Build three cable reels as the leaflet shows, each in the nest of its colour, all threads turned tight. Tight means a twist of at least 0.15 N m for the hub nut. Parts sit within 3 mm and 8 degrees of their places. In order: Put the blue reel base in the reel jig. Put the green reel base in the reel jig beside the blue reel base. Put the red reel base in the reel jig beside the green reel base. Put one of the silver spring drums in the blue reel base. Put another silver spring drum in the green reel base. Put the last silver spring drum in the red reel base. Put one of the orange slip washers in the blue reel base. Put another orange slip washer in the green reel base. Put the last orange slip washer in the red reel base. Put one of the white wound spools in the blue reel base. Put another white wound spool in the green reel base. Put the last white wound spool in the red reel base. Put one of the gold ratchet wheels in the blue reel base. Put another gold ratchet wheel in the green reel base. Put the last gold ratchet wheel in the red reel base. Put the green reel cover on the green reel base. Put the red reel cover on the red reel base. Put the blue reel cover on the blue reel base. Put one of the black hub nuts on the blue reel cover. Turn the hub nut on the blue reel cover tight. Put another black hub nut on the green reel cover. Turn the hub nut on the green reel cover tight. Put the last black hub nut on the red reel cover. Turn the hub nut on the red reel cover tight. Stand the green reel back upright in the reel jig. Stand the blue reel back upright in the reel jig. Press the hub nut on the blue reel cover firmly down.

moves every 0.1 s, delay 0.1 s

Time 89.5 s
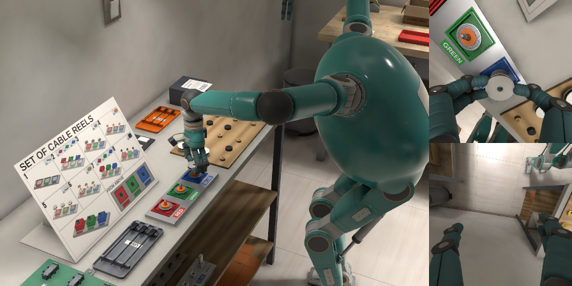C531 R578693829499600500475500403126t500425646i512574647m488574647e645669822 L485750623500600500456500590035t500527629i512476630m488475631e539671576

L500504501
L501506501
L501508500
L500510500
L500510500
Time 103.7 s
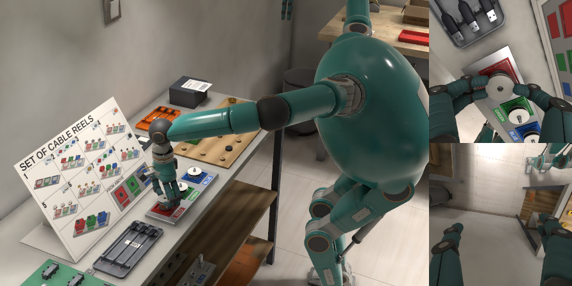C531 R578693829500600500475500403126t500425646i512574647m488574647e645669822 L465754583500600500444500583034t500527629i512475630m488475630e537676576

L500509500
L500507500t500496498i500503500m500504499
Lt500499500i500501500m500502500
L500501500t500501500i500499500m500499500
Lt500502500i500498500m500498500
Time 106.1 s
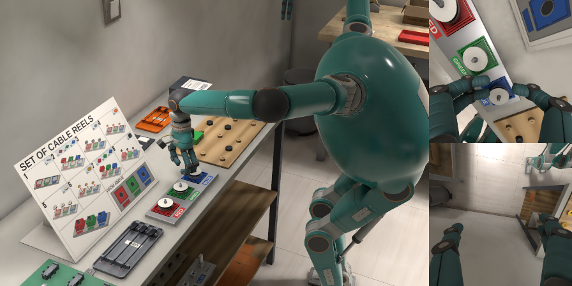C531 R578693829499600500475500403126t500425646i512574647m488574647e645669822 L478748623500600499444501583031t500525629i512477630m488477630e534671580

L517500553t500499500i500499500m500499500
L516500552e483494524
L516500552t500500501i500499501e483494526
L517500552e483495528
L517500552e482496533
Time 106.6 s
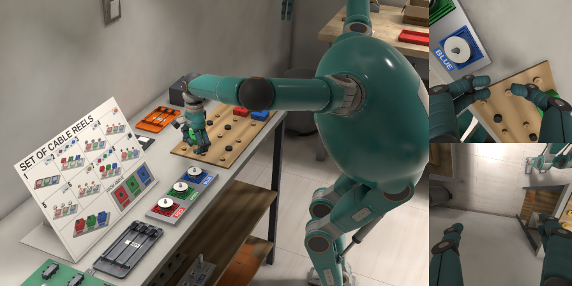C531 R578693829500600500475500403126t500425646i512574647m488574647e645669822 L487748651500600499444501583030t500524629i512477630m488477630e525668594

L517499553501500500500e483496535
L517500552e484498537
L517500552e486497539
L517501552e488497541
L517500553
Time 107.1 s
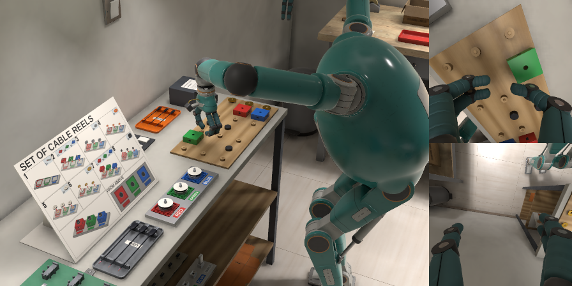C531 R578693829500600500475500403126t500425646i512574647m488574647e645669822 L497748683500600500444500583030t500524629i512477631m488477630e517667615

L516500552
L516500552
L517500552
L517500552e501502549
L517500552e505500548
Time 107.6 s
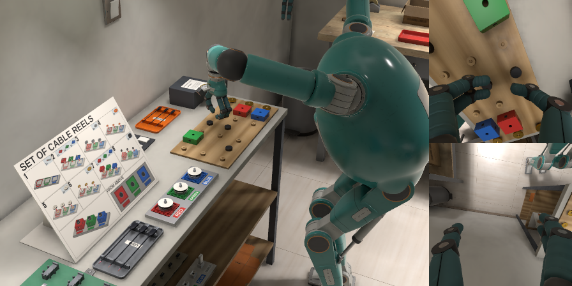C531 R578693829500600500475500403126t500425646i512574647m488574647e645669822 L505748711500600499444500583030t500524630i512477631m488477630e514668641

L517500552
L517499552
L517501551
L517502551
L516507547
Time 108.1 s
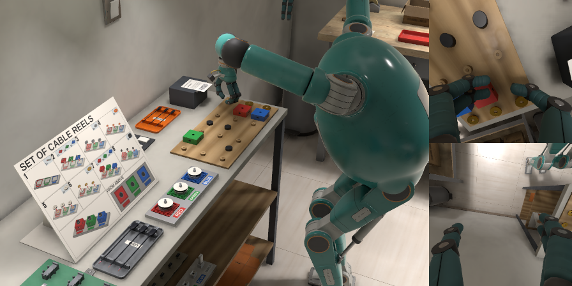C531 R578693829500600500475500403126t500425646i512574647m488574647e645669822 L514748739500600499444500583030t500524630i512477631m488477630e520672668

L513513541
L508516527
L504515513501501500500
L501510504
hold
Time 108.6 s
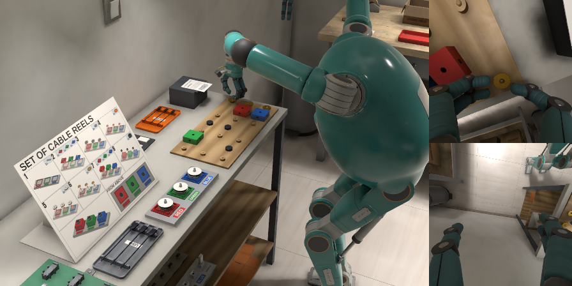C531 R578693829500600500475500403126t500425646i512574647m488574647e645669822 L518755752500600500444500583030t500524630i512477631m488477630e526679680

hold
hold
L499503500
L499506500
L500508500
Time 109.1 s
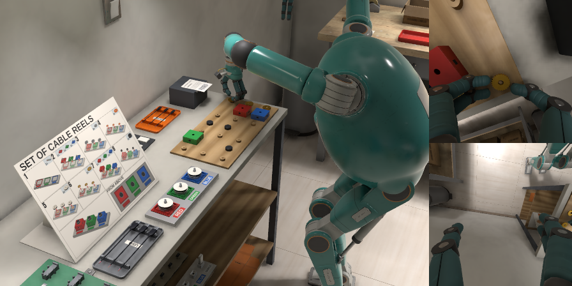C531 R578693829500600500475500403126t500425646i512574647m488574647e645669822 L518757752500600500445500583030t500524630i512477631m488477630e525680680

L500506500t500496500i500504500m500504501
L500504500t500495500i500505500m500510501
Li500505500m500505500
Lt500497500i500505500m500506500
Lt500502500i500505500m500500499
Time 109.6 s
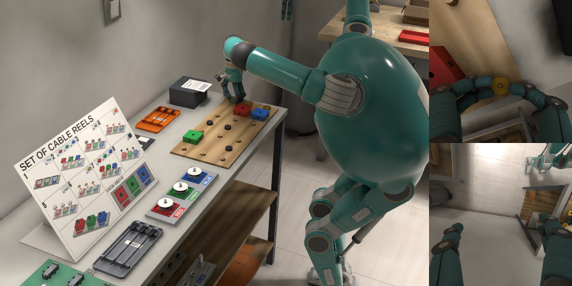C531 R578693829499600500475500403126t500425646i512574647m488574647e645669822 L518758752500600500445500583021t500520630i512482631m488482631e525681680

L500501500t500501500i500501500m500502499
Lt500499498i500501498m500503498
Lt500497498i500501498
Li500501499
L500498500t500497499i500502499m500503499
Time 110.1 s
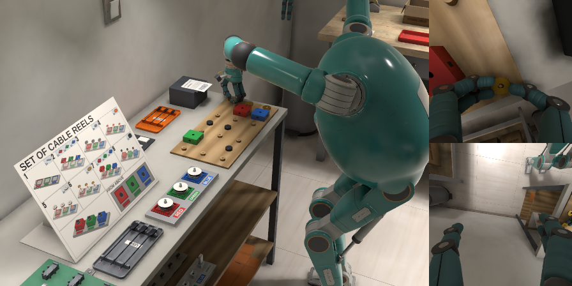C531 R578693829500600500475500403126t500425646i512574647m488574647e645669822 L518758752500600500445500583020t500521629i512484630m488483630e525681680

L500490498t500496499
L499481494i500503499m500504499
L495476480t500495498i500504499m500505499
L490477465
L487485453t500494497e483477456
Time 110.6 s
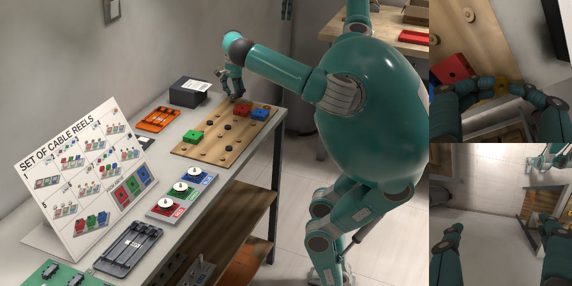C531 R578693829499600500475500403126t500425646i512574647m488574647e645669822 L516749744500600500445500583019t500520630i512485630m488484631e521674671

L486493448m500505498
L486498446
L486500446
L485500446
L485500446
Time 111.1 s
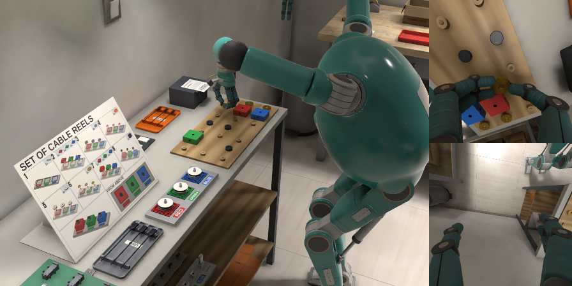C531 R578693829499600500475500403126t500425646i512574647m488574647e645669822 L509748715500600501444499583019t500520630i512485630m488484631e514667644

L486500446
L486500447e503495452
L486500447
L486500446
L485500446
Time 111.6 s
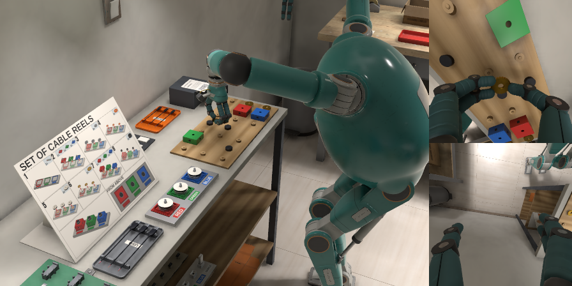C531 R578693829499600500475500403126t500425646i512574647m488574647e645669822 L501748686500600501444499583019t500520630i512485630m488484631e516666616

L485500446
L486500446e517500457
L486500446
L486499447
L486500446
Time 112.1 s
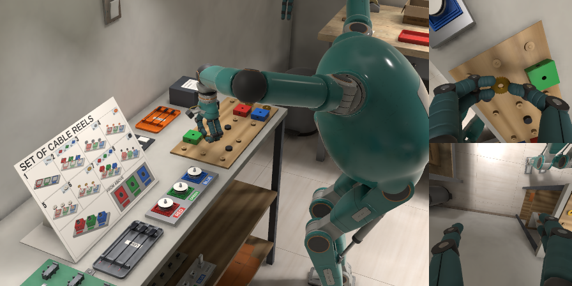C531 R578693829499600500475500403126t500425646i512574647m488574647e645669822 L494748656500600501445500583019t500520630i512485630m488484631e526667592

L485500446
L485500447
L487501450
L488502454e518500482
L491503466e513499488
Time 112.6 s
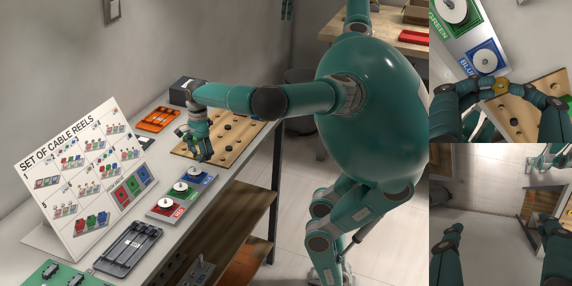C531 R578693829500600500475500403126t500425646i512574647m488574647e645669822 L486749626500600501444500583019t500520630i512485630m488484631e538670577

L494503479
L497503489
L499501497499499500500
hold
hold
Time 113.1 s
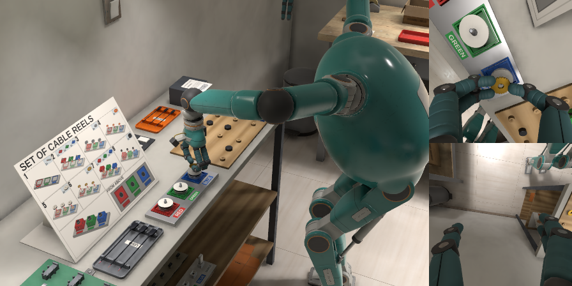C531 R578693829499600500475500403126t500425646i512574647m488574647e645669822 L485749622500600500444500583019t500520630i512485630m488484631e539670576

L501501500504500500500
L501502500508500500500
L501503499510500499500
L500504500510500499500
L500505499506500499500
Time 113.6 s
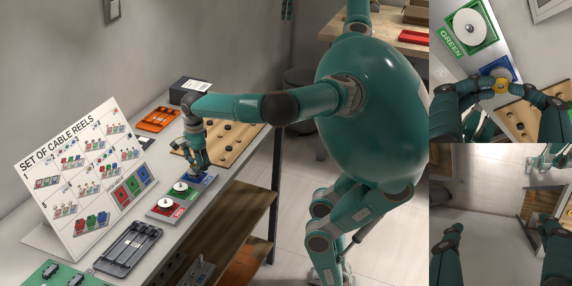C531 R578693829499600500475500403126t500425646i512574647m488574647e645669822 L486750623501599513444490582019t500520630i512485630m488484631e542672573

L500507500
L500508500
L500507500t500495498i500502500m500504498
L500504500t500498499i500501500m500502499
Lt500501500i500499500m500499500
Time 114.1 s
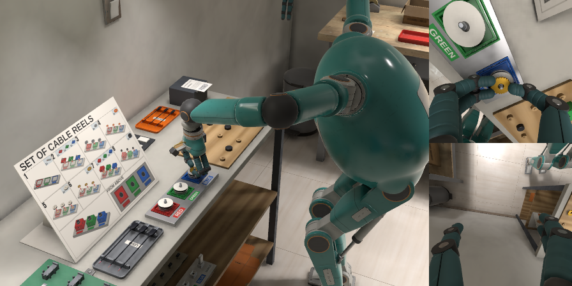C531 R578693829500600500475500403126t500425646i512574647m488574647e645669822 L486754623502599515444489582019t500520630i512485630m488484631e542673573

Lt500503500i500498500m500498500
Lt500504500i500496500m500496500
Lt500505500i500495500m500495500
Lt500503500i500495500
Lt500501500i500496500
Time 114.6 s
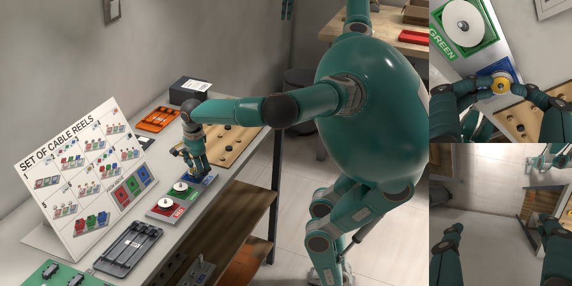C531 R578693829500600500475500403126t500425646i512574647m488574647e645669822 L486754623502599515444489582028t500525630i512480630m488479631e542673573

Li500497500
hold
hold
hold
L504498506i500498501m500498500
L508496514500499500500
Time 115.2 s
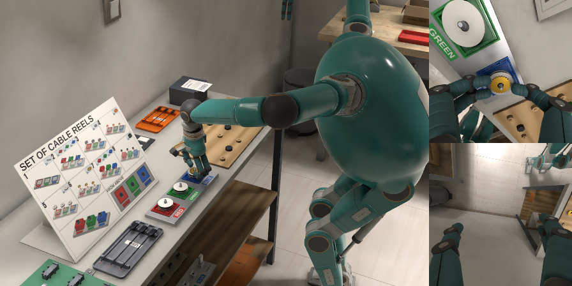C531 R578693829500600500475500403126t500425646i512574647m488574647e645669822 L486753624502599515444489582030t500525630i512478630m488478631e542673573

L515496527499498500500i500498501
L522498538498498500500t500499500i500499500
L525499544498497500500i500501500
L526500546499497500500i500502500e484493518
L527500546499497500500
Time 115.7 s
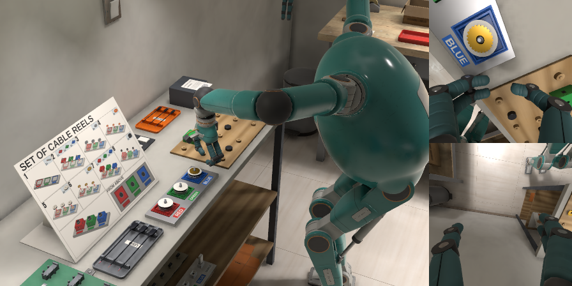C531 R578693829500600500475500403126t500425646i512574647m488574647e645669822 L499753646501599512440491579030t500524630i512476631m488477631e537671578

L527499546498497499500
L527500546499497499500
L527500546499497500500
L527500546499497500500e478492538
L526500546499497500500e479490544
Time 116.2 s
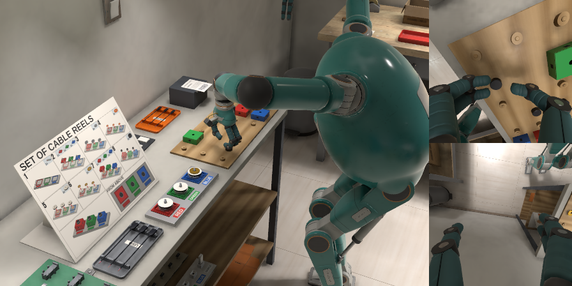C531 R578693829500600500475500403126t500425646i512574647m488574647e645669822 L512752668500600509436494577030t500524630i512477631m488477631e525667595

L527500546498497499500
L527500546498497499500
L527500546499496500500
L527500546499496500500
L527500545499497500500e494496555
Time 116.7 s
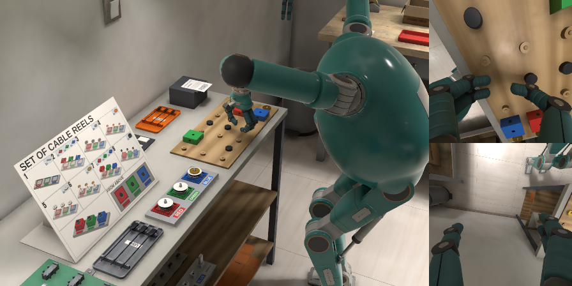C531 R578693829500600500475500403126t500425646i512574647m488574647e644669822 L528752696500600505431497572030t500524630i512477631m488477631e516665623

L527500545499497500500e498496555
L527500546499497500500e502498555
L527500546499497500500e506500555
L527500546499497500500e509502553
L526500545499497500500e513503552
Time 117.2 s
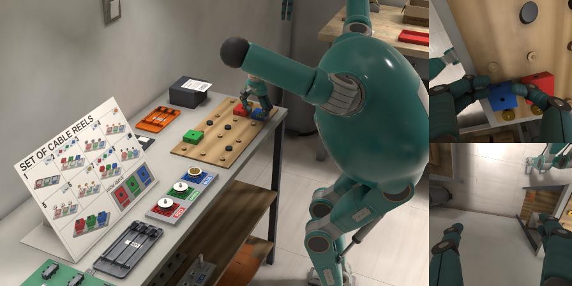C531 R578693829499600500475500403126t500425646i512574647m488574647e645669822 L540752718500600502427498569030t500524630i512477631m488477631e517664653

L525503542499497499500e514505546
L522504538499498500500
L516506527499499500500
L509507516500499500500
L504505507
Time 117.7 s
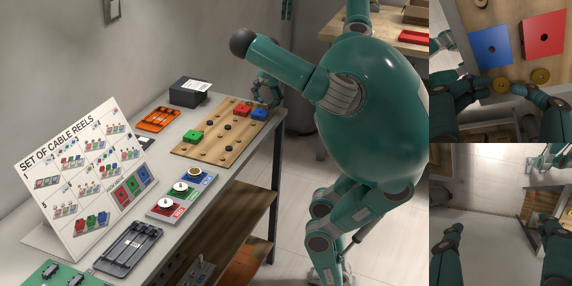C531 R578693829500600500475500403126t500425646i512574647m488574647e645669822 L551755736500600500425500566030t500524630i512477631m488477631e524667673

hold
hold
hold
L500504499
L500507499
L500508500
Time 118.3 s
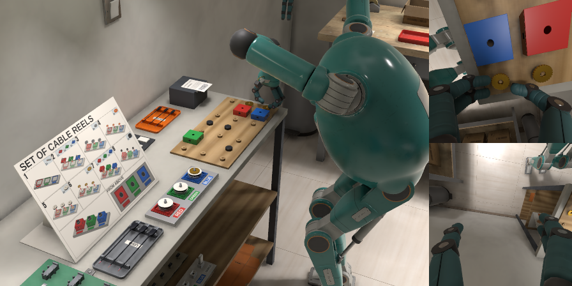C531 R578693829499600500475500403126t500425646i512574647m488574647e645669822 L551756736500600500425500566030t500524630i512477631m488477631e524668673

L500506500t500496500i500505500m500505500
L500503500t500490500
L500502500i500505500m500506500
L500501500t500500499i500505500m500506500
Lt500503499i500502499m500502499
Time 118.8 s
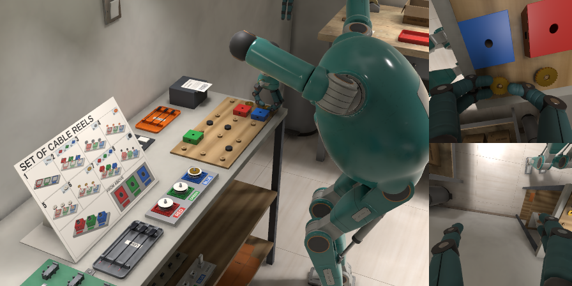C531 R578693829499600500475500403126t500425646i512574647m488574647e645669822 L550758736500600500425499566020t500518630i512481631m488481631e524669674

Lt500500498i500502498m500502498
hold
Lt500496499i500502499m500502499
hold
L500498500
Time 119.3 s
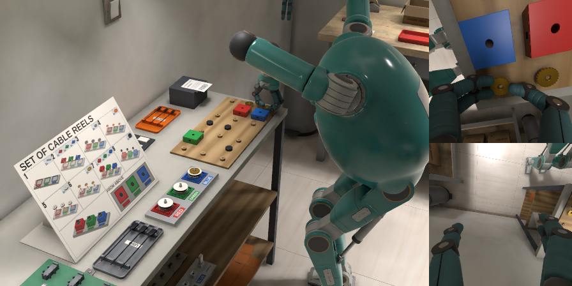C531 R578693829500600500475500403126t500425646i512574647m488574647e645669822 L551759736500600500425500566020t500520629i512483630m488482630e524670674

L499491498
L497482495i500503499m500503499
L490477483t500496498
L482478469i500504499m500503499
L476485460t500495498i500505499
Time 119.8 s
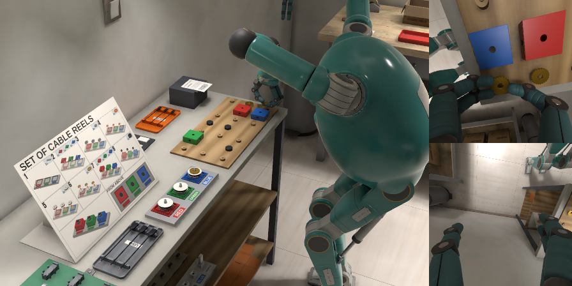C531 R578693829499600500475500403126t500425646i512574647m488574647e645669822 L548751731500600500425500566019t500519629i512483630m488483630e521664664

L474493455m500504499
L473498453499500500500t500494497e490494451
L472499453e493496450
L472500453e496498449
L473501453
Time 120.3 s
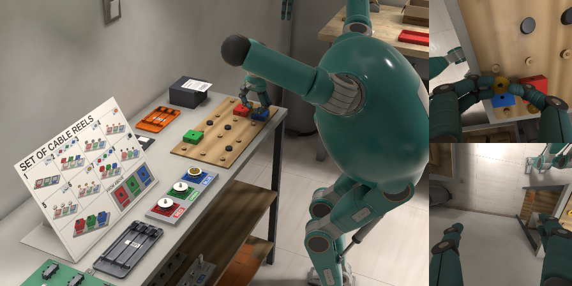C531 R578693829499600500475500403126t500425646i512574647m488574647e645669822 L532748703500600500425500566019t500519630i512483631m488484631e516661636

L473500453
L473500453
L473500453
L473500453e513502453
L472500453
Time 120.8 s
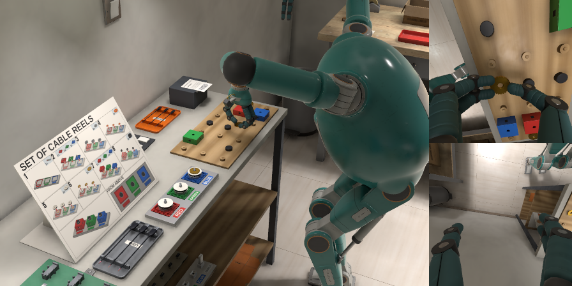C531 R578693829499600500475500403126t500425646i512574647m488574647e645669822 L519748680500600500425500566019t500519630i512483631m488484631e520663608

L472499454
L473500453
L473500453
L473500453e520504470
L473500453
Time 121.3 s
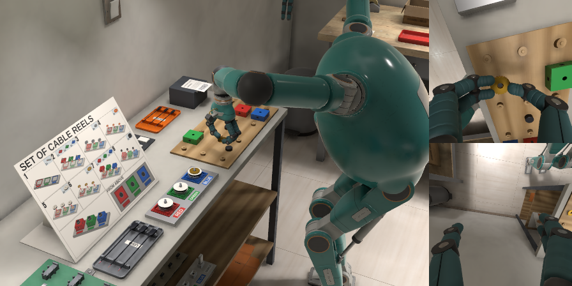C531 R578693829499600500475500403126t500425646i512574647m488574647e645669822 L503748652501600500425500566019t500519630i512483631m488484631e531667587

L472499454
L473500453
L473500453
L473500454
L473500454
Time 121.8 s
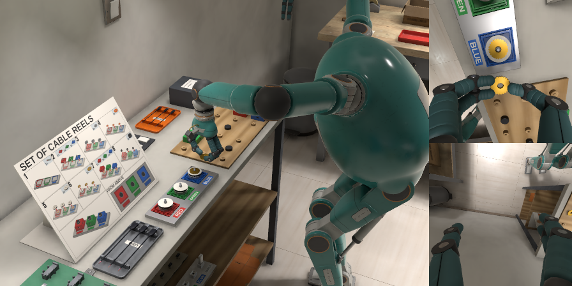C531 R578693829499600500475500403126t500425646i512574647m488574647e645669822 L490748629501600501425500566019t500519630i512483631m488484631e540670576

L473500454
L475500456499500501500e504499497
L477502461e501500499
L483503471
L490505481
